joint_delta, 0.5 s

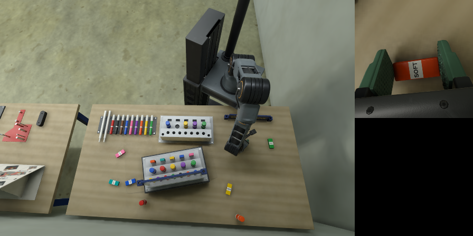R joints 65 48 113 -151 -56 15, 257 -246 885, 15 63 -76, 97 -24 -1, 57. Torso joints 590. Base. Camera 149 -657 1934, -25 28 -92, 84 54 -6

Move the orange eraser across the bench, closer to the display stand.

R500501500501501499516 B500500500
